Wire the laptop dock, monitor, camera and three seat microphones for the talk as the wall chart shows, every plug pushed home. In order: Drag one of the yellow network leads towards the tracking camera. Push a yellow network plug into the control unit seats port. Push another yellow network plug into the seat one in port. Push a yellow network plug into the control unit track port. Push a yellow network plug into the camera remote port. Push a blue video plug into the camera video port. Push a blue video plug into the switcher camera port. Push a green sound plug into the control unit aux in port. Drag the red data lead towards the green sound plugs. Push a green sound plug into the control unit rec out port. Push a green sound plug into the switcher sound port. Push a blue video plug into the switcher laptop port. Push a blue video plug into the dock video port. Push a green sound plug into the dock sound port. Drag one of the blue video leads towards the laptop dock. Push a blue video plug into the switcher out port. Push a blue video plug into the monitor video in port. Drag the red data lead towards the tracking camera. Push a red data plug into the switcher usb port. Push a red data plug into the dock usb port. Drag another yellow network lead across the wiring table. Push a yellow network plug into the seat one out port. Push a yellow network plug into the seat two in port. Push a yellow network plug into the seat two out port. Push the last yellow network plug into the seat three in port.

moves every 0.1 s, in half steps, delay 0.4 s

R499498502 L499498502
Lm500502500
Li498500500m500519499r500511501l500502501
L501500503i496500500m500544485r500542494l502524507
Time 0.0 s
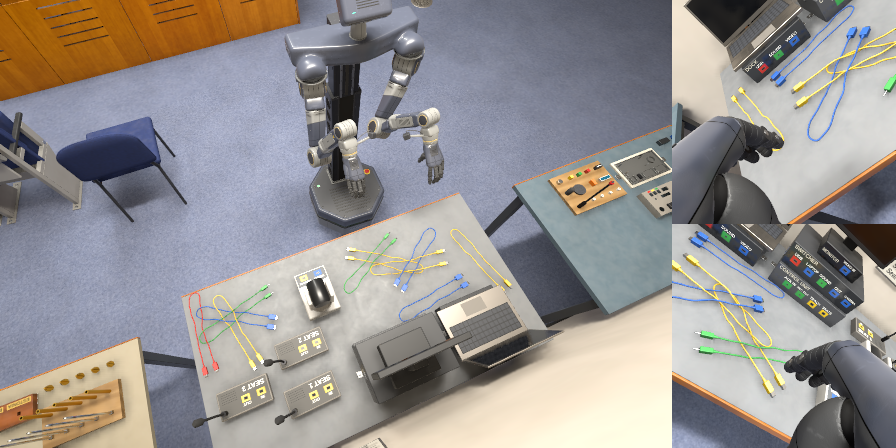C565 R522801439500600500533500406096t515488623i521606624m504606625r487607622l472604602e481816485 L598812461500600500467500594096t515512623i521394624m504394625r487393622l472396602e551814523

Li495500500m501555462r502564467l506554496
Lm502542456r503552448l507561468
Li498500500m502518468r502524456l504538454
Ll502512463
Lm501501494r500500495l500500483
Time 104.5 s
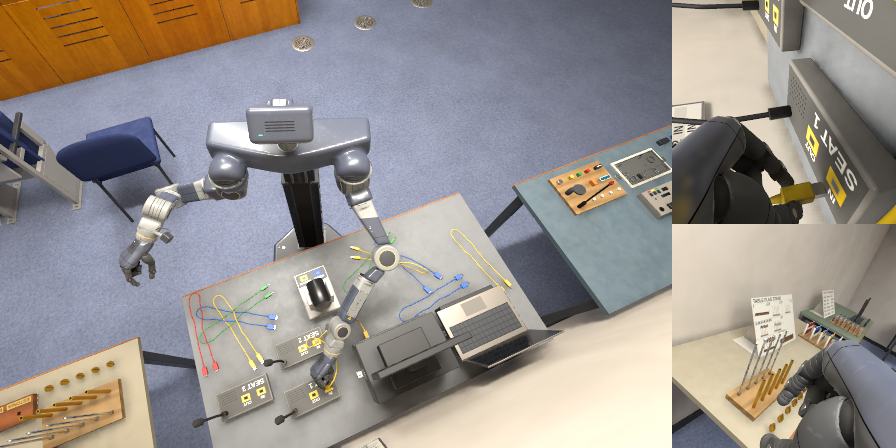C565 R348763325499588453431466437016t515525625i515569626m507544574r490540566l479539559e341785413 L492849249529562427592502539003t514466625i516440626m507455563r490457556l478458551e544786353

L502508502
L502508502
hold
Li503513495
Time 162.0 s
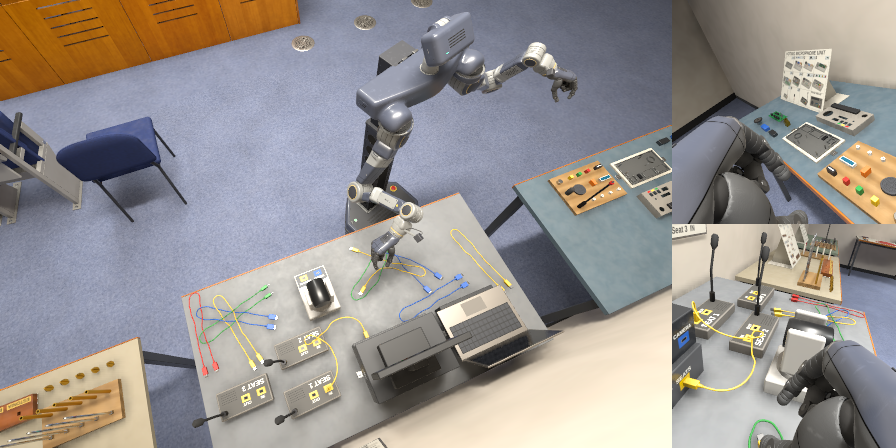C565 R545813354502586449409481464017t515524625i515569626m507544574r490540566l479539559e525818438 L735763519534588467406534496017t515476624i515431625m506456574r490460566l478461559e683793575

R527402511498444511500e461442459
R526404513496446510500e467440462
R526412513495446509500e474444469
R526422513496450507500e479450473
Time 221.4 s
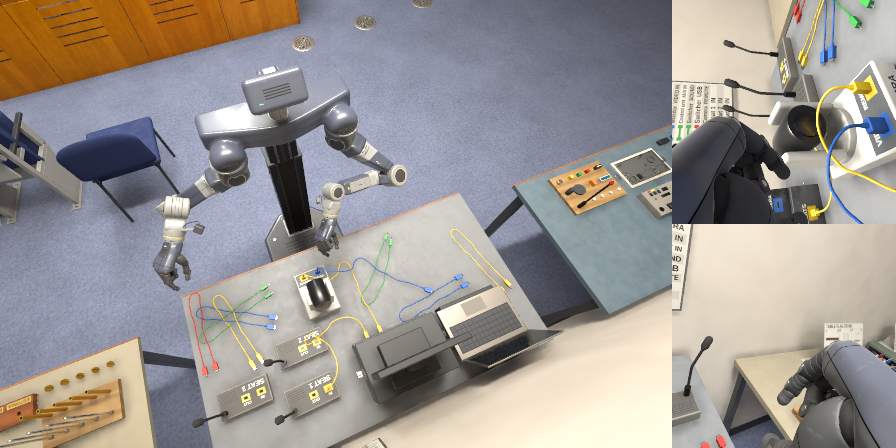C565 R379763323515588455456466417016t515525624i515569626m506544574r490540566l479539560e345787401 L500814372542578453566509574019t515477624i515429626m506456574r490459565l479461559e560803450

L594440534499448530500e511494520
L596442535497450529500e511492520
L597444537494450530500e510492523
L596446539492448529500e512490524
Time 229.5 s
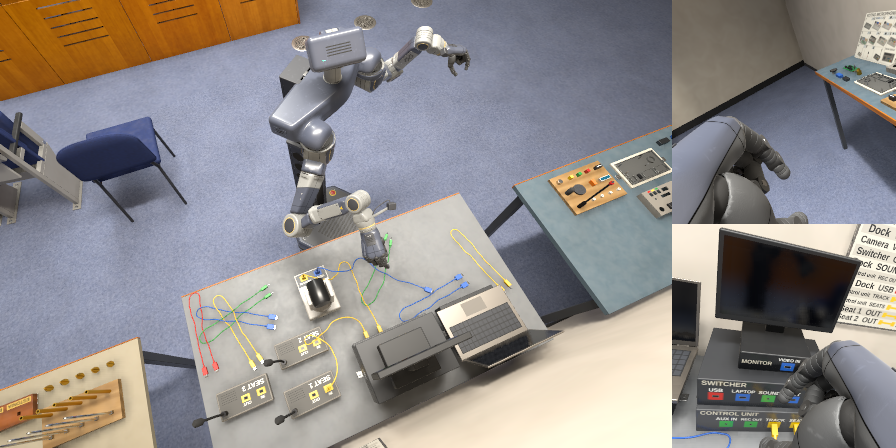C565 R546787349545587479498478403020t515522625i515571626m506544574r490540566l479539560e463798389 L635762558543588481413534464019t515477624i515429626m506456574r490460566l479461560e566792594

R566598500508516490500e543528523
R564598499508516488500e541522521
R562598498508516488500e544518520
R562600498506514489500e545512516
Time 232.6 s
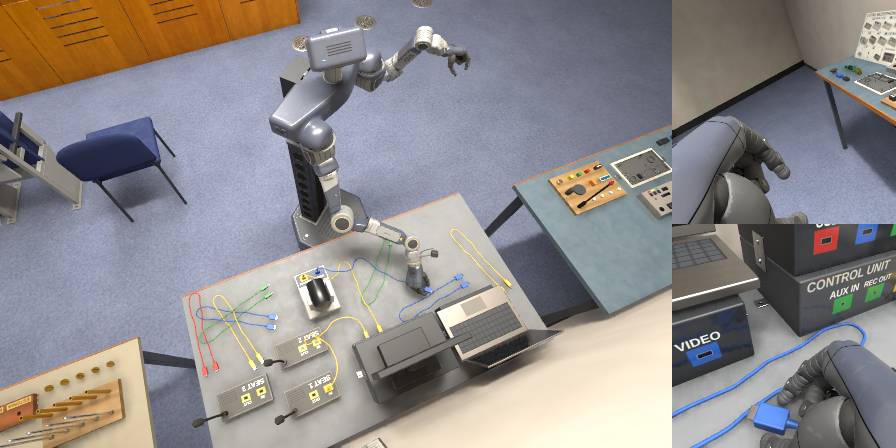C565 R599866345557579476462500408014t515527624i515568626m506544574r490540566l479539560e506810402 L635763558543588481413534464019t515477624i515429626m506456574r490460566l479461560e566792594

Rt501516494i502484494m500500497r500500497l500500497
Rt503523491i504478491
Rm500500497r500500497
Rm500500497r500500497l501501498
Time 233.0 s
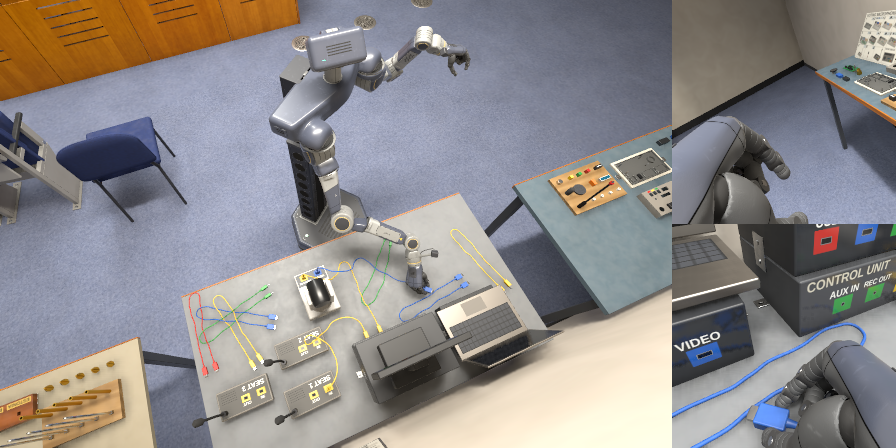C565 R599866345557579476462500408008t515531625i515563626m506544574r490540566l479539560e506810402 L635762558543588481413534464019t515477624i515429626m506456574r490460566l479461560e566792594

Rt502522492m500500497l501501498
Rm500500497r500500497l501501498
R498494499m500500497r500500497l500500498
R494472498
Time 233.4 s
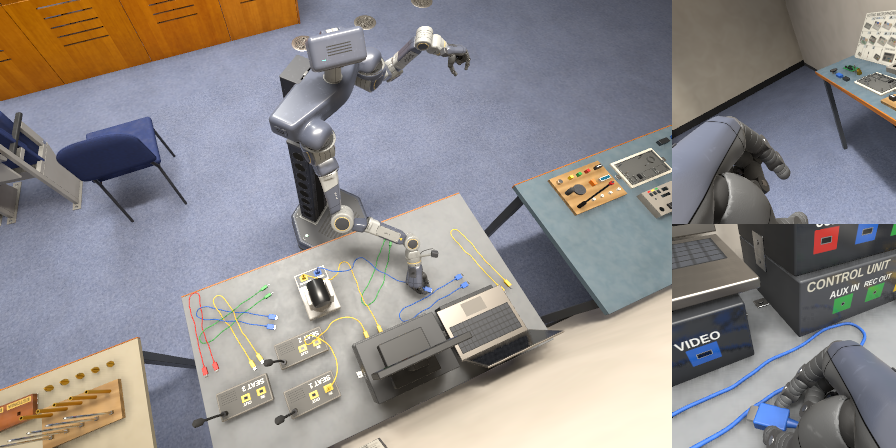C565 R599866345557579476462500408006t515532624i516562625m506544571r490540563l479539557e506810402 L635763558543588481413534464019t515477624i515429626m506456574r490460566l479461560e566792594

R488444498500502500500t503522492m500500497r500501497l500500498e481498487
R472416495500508500500e472498482
R457398489500514500500m500500497l500501498e470496483
R440392483500516500500e467498486
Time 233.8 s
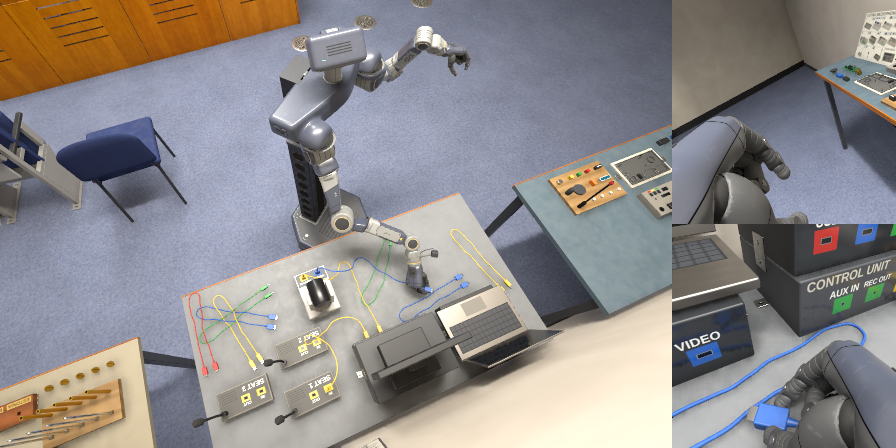C565 R599866345557579476462500408006t515532624i517562625m506544568r490540560l479540554e506810402 L635762558543588481413534464019t515477624i515429626m506456574r490460566l479461560e566792594

R427396479500518500500m500501498r499501499e464498488
R417406475500520500500e464498488
R411414471500520500500e464496488
R404422465500522500500e463494489
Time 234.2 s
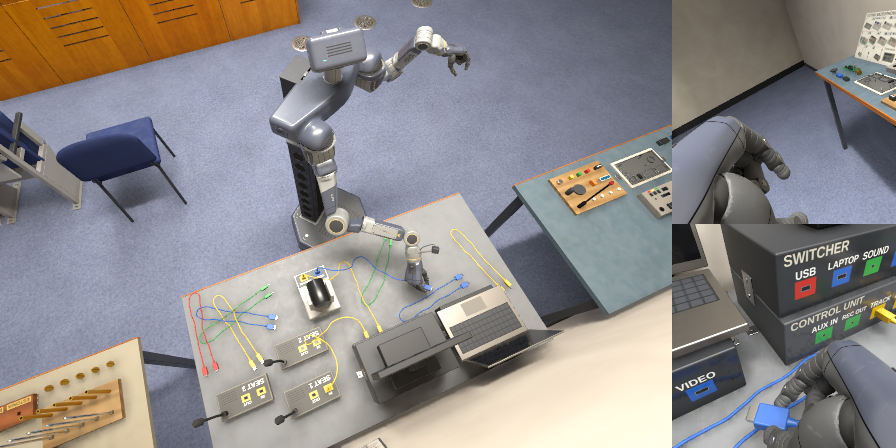C565 R593849343556579473456500410006t515532624i517562625m506544565r490541557l479541552e500810399 L635762558543588481413534464019t515477624i515429626m506456574r490460566l479461560e566792594

R401428463500524500500e465494490
R396438459500524500500e465494490
R392448456500524500500e463496491
R389462453500526500500t504522492r500501499l500501499e463496496
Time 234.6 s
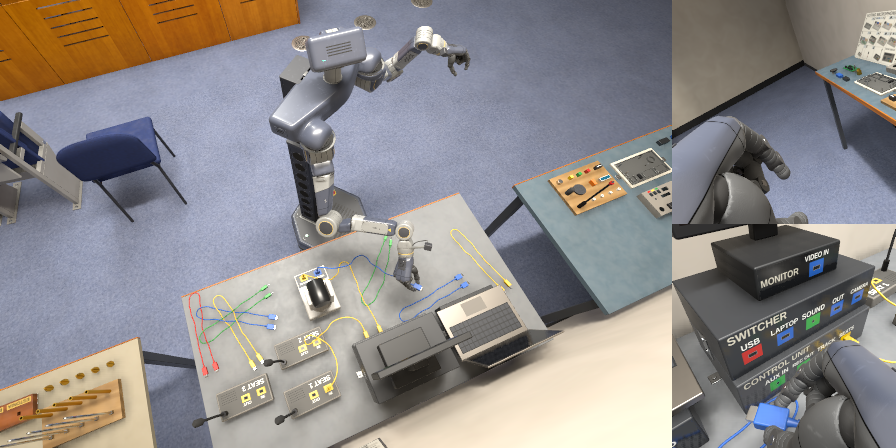C565 R576829338551579466444500417006t515532624i517562625m506545563r490542556l478541551e492810396 L635763558543588481413534464019t515477624i515429626m506456574r490460566l479461560e566792594

R387476452500528500500e464498500
R389496449500530500500e466502505
R394520444499532502500e472504507
R410550441499532502500e482506509
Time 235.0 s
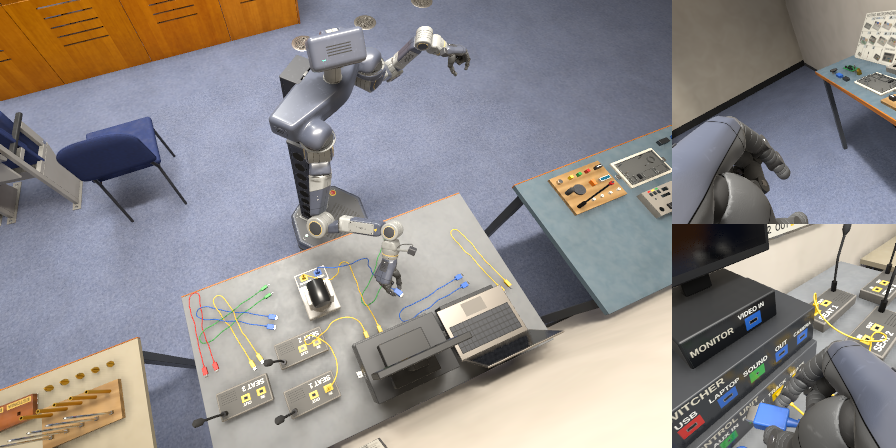C565 R551814328544579457429501429006t515532624i517562625m506545563r490542556l478541551e481809395 L635762558543588481413534464019t515477624i515429626m506456574r490460566l479461560e566792594

R431572438500530500500e494506506
R460586437500524500500e511500498
R486588438498518499500e525490488
R505570449498510499500
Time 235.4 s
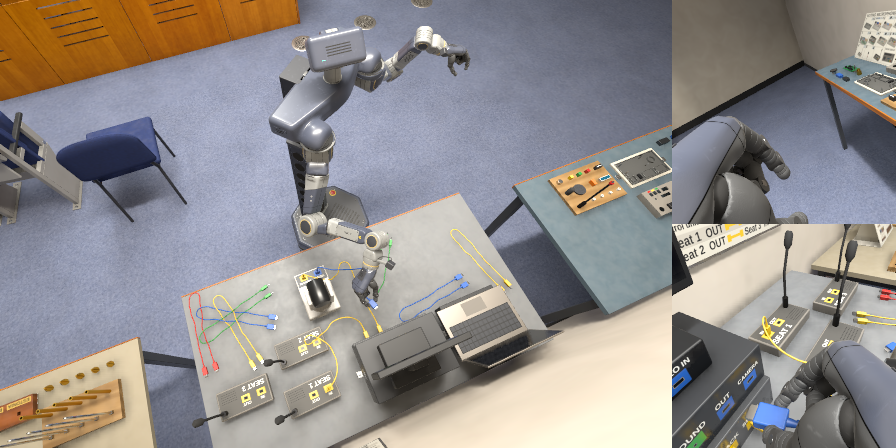C565 R530814317534579449417500445006t516532624i517562625m506545563r490543555l478542551e476809396 L635762558543588481413534464019t515477624i515429626m506456574r490460566l479461560e566792594

R511546463500504500500
R509520480
hold
hold
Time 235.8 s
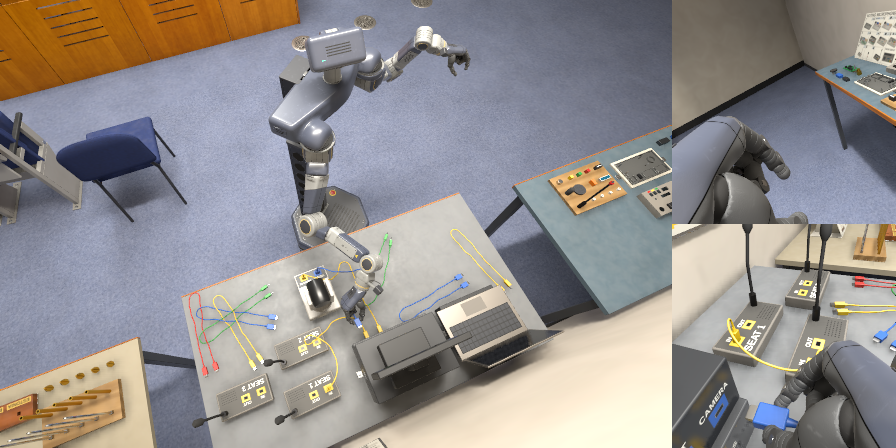C565 R520832303524579444408500461006t516532624i517562625m506545563r490543555l478542551e477809395 L635762558543588481413534464019t515477624i515429626m506456574r490460566l479461560e566792594

hold
hold
hold
hold
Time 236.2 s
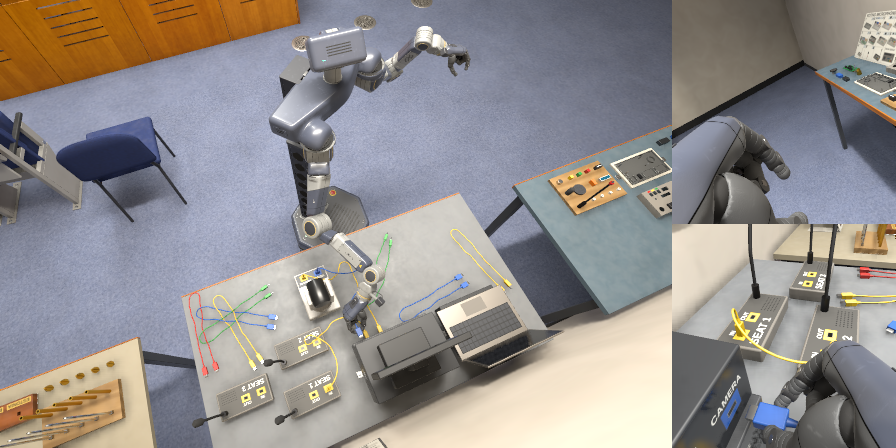C565 R521838298523579443407500463006t516532624i517562625m506545563r490543555l478542551e481807393 L635762558543588481413534464019t515477624i515429626m506456574r490460566l479461560e566792594

R502500501
hold
R499498502
hold
hold
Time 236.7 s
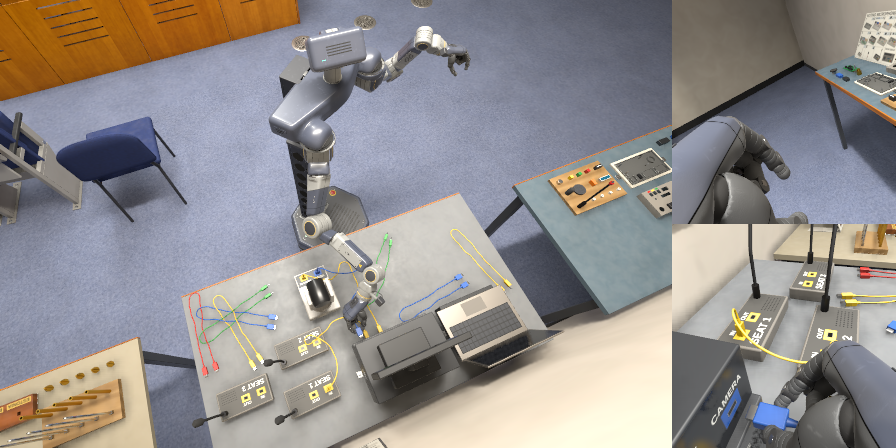C565 R522838298523579443407500463006t516532624i517562625m506545563r490543555l478542551e481807393 L635762558543588481413534464019t515477624i515429626m506456574r490460566l479461560e566792594

R500498494502502501500
R502498488504504501500
R503498486503506503500
R504498489503504503500
R503498491502502501500
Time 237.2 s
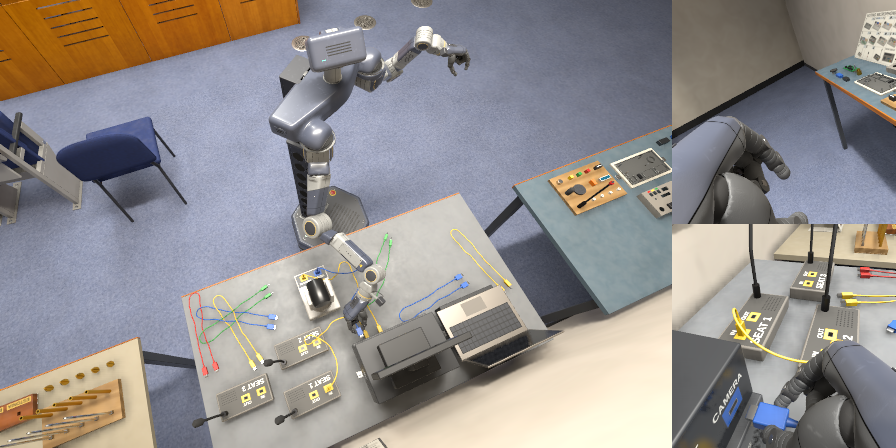C565 R522838298523579443407500463006t516532624i517562625m506545563r490543555l478542551e481807393 L635762558543588481413534464019t515477624i515429626m506456574r490460566l479461560e566792594

R501498492
R500498494
R502498494
Rt504522492
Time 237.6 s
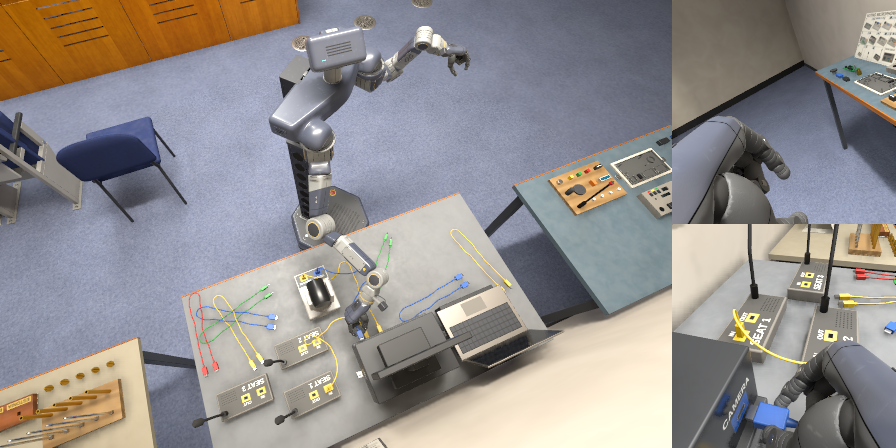C565 R523838295520581444406499466006t516532624i517562625m506545563r490543555l478542551e485804390 L635762558543588481413534464019t515477624i515429626m506456574r490460566l479461560e566792594

hold
hold
R501500496
hold
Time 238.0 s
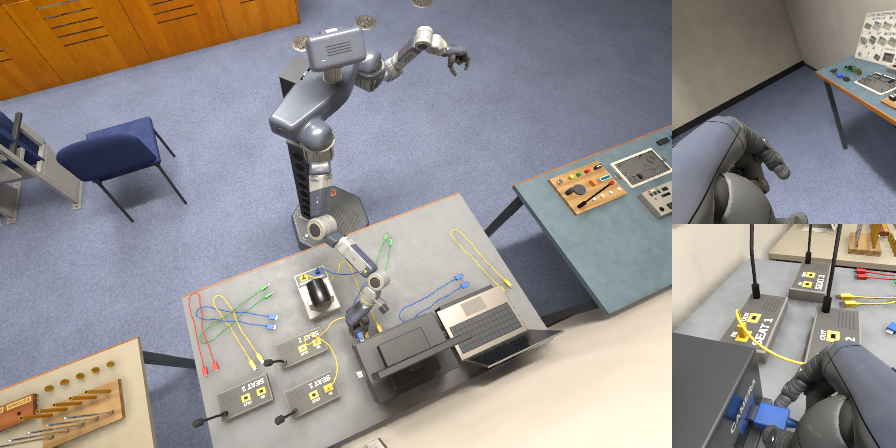C565 R523838294520581445406500466006t515532624i516562625m506545563r490543555l478542551e486802389 L635762558543588481413534464019t515477624i515429626m506456574r490460566l479461560e566792594

R501500496
R502500494
R502502494
hold
